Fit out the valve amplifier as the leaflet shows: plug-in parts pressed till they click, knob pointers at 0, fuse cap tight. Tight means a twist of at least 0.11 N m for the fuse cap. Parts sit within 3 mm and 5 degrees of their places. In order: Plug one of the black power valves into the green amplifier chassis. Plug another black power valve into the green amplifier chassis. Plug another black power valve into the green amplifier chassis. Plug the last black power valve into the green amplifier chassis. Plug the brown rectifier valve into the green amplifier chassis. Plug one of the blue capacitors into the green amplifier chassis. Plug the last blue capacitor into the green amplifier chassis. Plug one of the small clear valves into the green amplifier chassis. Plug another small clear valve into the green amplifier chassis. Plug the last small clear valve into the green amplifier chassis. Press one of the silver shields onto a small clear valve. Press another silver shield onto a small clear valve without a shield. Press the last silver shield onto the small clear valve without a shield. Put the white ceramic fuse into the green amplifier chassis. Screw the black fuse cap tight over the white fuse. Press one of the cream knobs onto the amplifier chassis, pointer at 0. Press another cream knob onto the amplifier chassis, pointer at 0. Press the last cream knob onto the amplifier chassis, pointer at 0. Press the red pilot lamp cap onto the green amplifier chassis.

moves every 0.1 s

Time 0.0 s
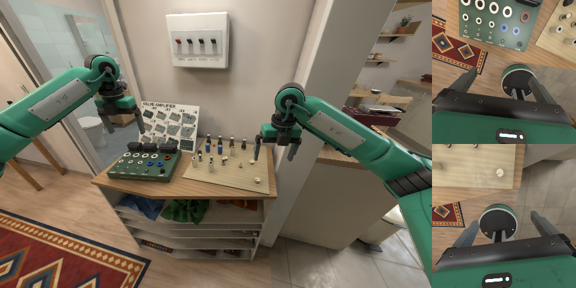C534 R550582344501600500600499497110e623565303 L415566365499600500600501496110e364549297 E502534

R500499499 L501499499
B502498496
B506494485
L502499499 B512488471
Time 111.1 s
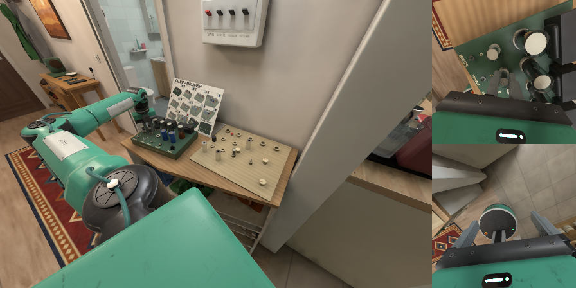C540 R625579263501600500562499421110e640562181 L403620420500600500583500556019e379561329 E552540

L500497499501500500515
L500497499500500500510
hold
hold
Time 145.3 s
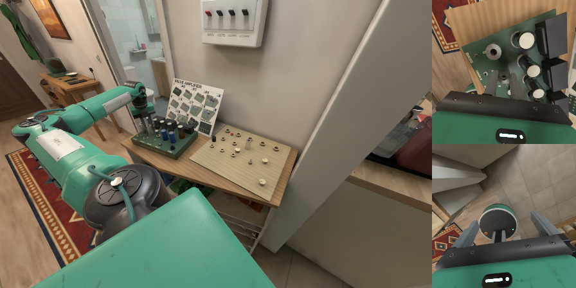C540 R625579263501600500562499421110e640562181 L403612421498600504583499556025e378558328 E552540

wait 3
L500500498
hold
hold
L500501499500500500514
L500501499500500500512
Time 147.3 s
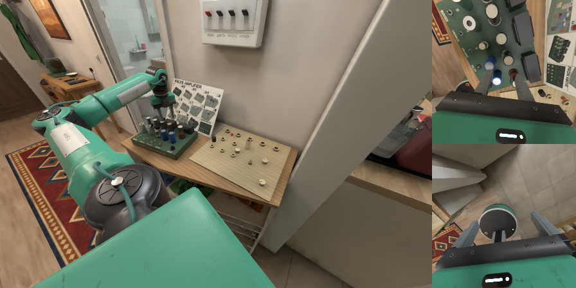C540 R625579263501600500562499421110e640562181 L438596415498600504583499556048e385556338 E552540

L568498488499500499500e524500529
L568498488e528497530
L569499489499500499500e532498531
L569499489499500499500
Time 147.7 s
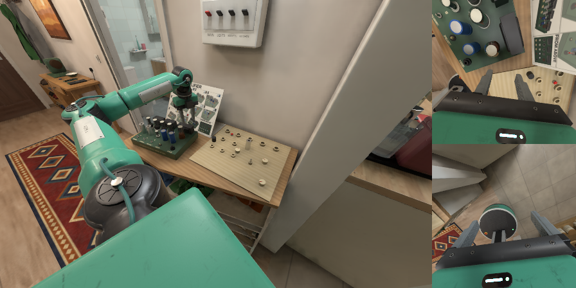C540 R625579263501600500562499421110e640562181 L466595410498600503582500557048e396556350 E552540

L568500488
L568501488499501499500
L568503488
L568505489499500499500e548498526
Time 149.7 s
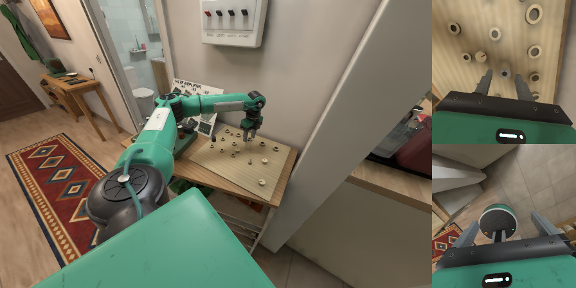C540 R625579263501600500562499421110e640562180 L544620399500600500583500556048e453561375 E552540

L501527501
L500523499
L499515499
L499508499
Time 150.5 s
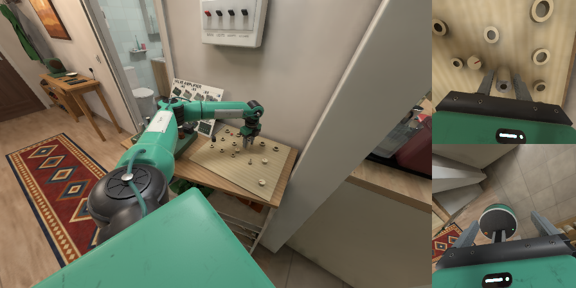C540 R625579263501600500562499421110e640562180 L544630399500600500583500556031e454565375 E552540

L500498499500500500460
L499498499500500500490
L499497499500500500490
L500492499500500500490e504494501
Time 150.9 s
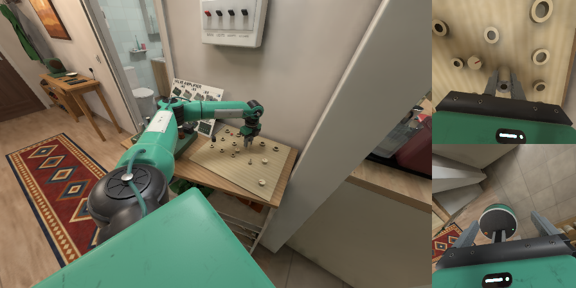C540 R625579263501600500562499421110e640562180 L544629399500600500583500556025e453564375 E552540

L500484499
L500472498
L499465498
L499468499
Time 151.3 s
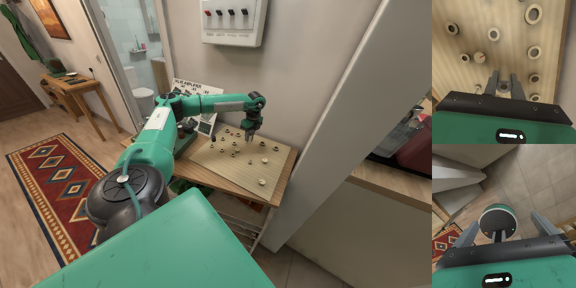C540 R625578263501600500562499421110e640562180 L544618399500600500583500556025e453560375 E552540

L499478499
L500489499
L500496498
hold
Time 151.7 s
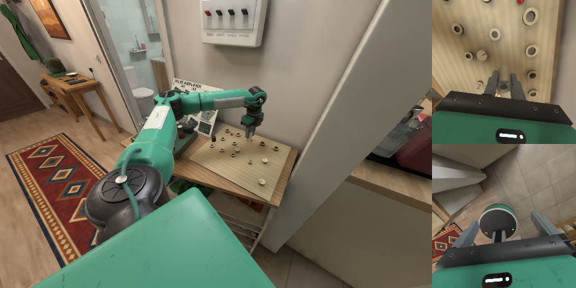C540 R625579263501600500562499421110e640562180 L544614399500600500583500556025e453558375 E552540

hold
L498491499
L494483500
L482472501
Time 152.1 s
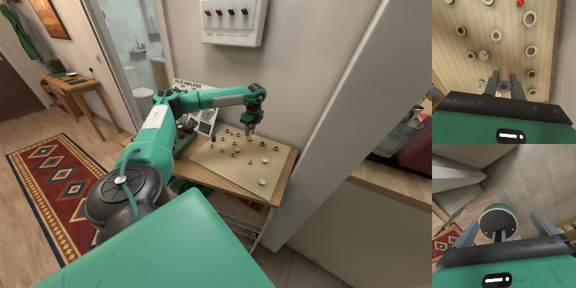C540 R624579263500600500562499421110e640562180 L542610400500600500583500556025e452558375 E552540

L468466502
L453466504
L443471504
L438477505
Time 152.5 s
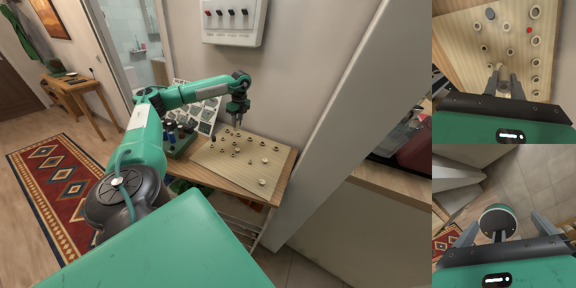C540 R625578263500600500562499421110e640562180 L522597402501600500583499556025e437555372 E552540

L437481506
L436486506
L435489505
L434492505
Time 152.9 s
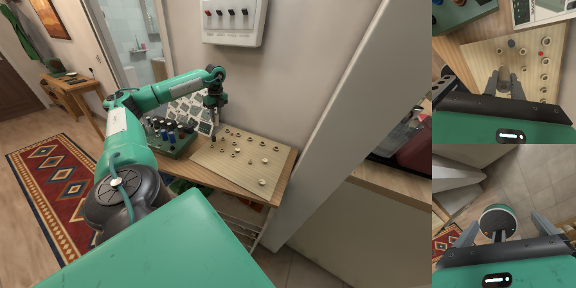C540 R625578263500600500562499421110e640562180 L495592405501600500583500556025e416555364 E552540

L434494505
L435497506
L435498506
L434499506
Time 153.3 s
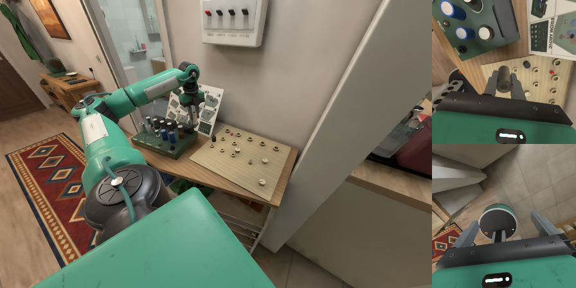C540 R625578263500600500562499421110e640562180 L468591408500600500583500556025e399555352 E552540

Re500500500 L434499505e470505472
L434499505e475506472
L434499505e477505474
L434499506e480501476
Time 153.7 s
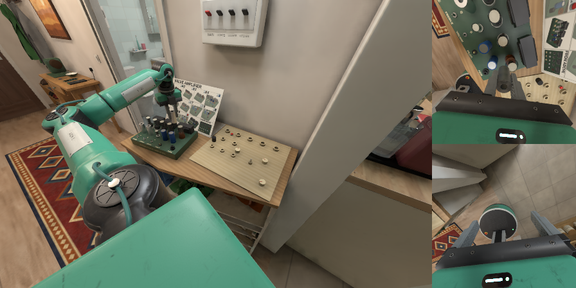C540 R625579263501600500562499421110e640562180 L441591411501600500583500556025e387557340 E552540

L436499505e483501478
L441500505e486503480
L448503504e488498483
L464509502e491492488
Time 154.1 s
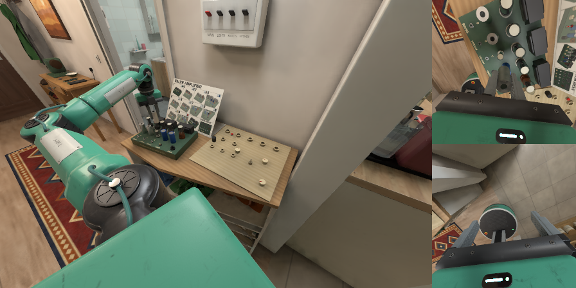C540 R625579263501600500562499421110e641562180 L417593414501600500583500556025e380558331 E552540

L479514501e495492492
L492515500
L498513499
L500507499
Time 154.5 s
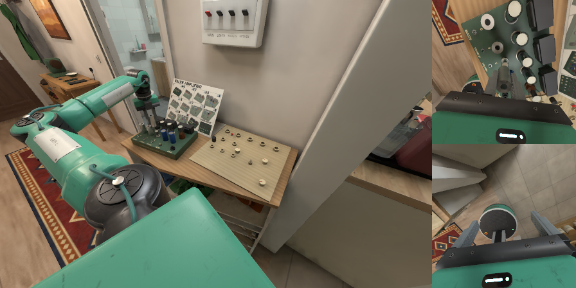C540 R625579263500600500562499421110e640562180 L414599414500600499583500556025e379556328 E552540

L500502499
hold
hold
L501504499
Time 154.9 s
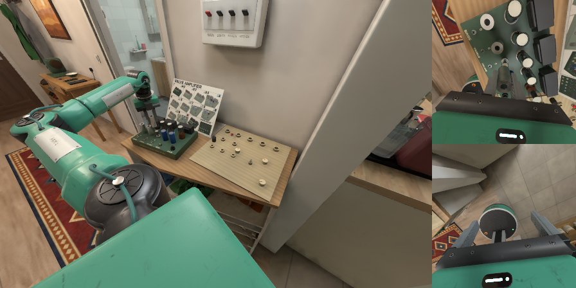C540 R625579263501600500562499421110e640562180 L414600414500600500583500556025e379556328 E552540

L502509500
L502511500
L501510500501500500500
L500509499
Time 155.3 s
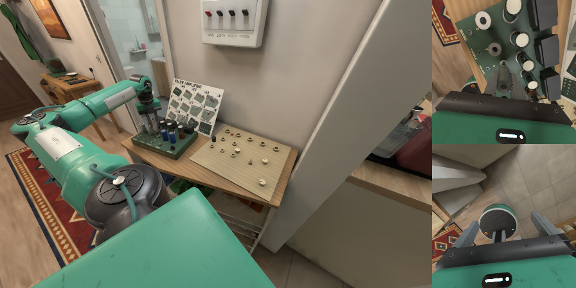C540 R625579263501600500562499421110e640562180 L415605415500600500583500556025e379556329 E552540

L500509498
L500513498
L500518499e500503501
L500518499e500503502
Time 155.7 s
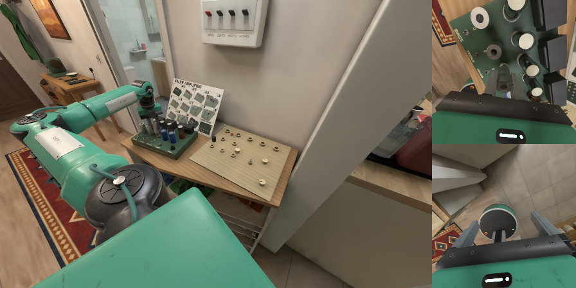C540 R625579263501600500562499421110e640562180 L415611415500600500583500556025e378556328 E552540

L500515499e500502502
L500511499e500500502
L500509499e500500502
L500508499e500500502
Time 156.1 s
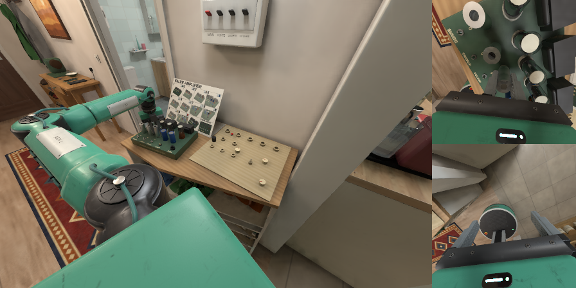C540 R625579263501600500562499421110e640562180 L415616415500600500583500556025e378556328 E552540

L500508498e501501502
L500508498e500501502
L500506499e501500503
L500505499e501500502
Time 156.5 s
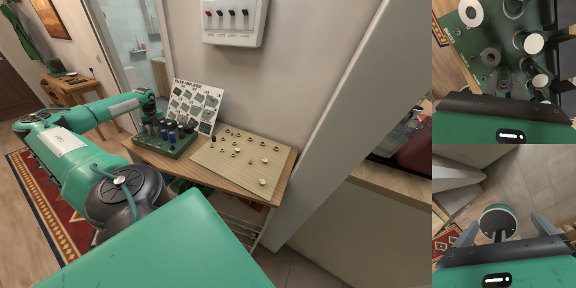C540 R625578263501600500562500421110e640562181 L415619415500600500583500556025e379556329 E552540

Le502503501
hold
hold
L500501499
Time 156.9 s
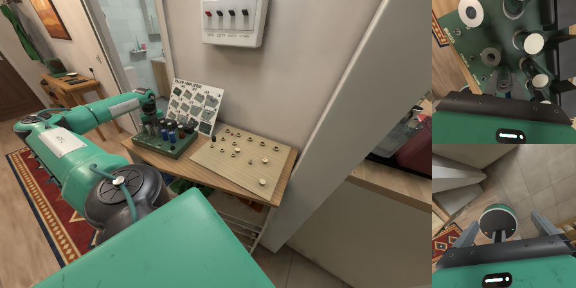C540 R625579263501600500562499421110e640562181 L415619415500600500583500556025e379557329 E552540

L500498499
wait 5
L500499499
hold
hold
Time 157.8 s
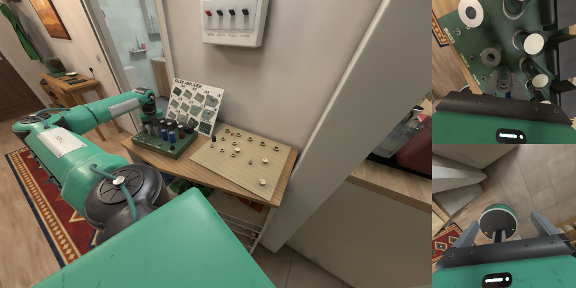C540 R625578263501600500562499421110e640562181 L415619415500600500583500556025e379557329 E552540

L500500499500500500514
L500500499500500500512
L500499499
hold
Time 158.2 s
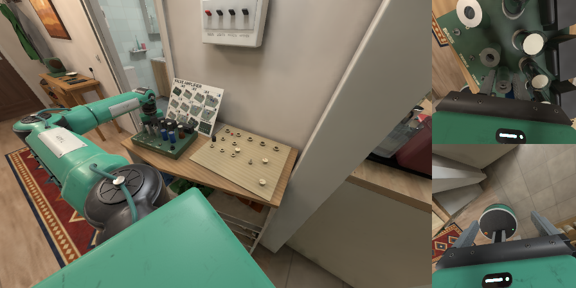C540 R625578263501600500562499421110e640562180 L415619415500600500583500556037e379557329 E552540

L500494499
L500488499
L500476498
L500464498
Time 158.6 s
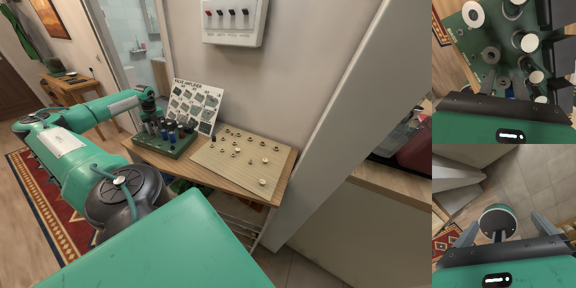C540 R625578263501600500562499421110e640562180 L415614415500600500583500556037e379556328 E552540

L507459495
L522463491e502501505
L539473486e505503508
L552484482e508502513
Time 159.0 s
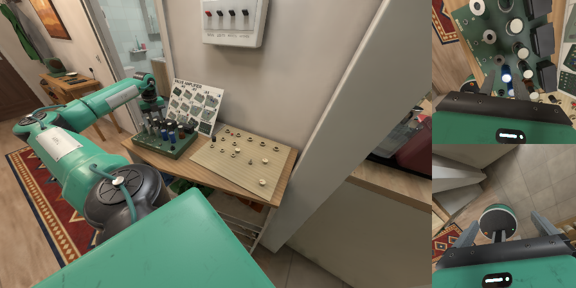C540 R625579263501600500562499421110e641562180 L424600412500600500583500556037e379556330 E552540

L560492479500500500489
L563496478
L563498478
L563499478
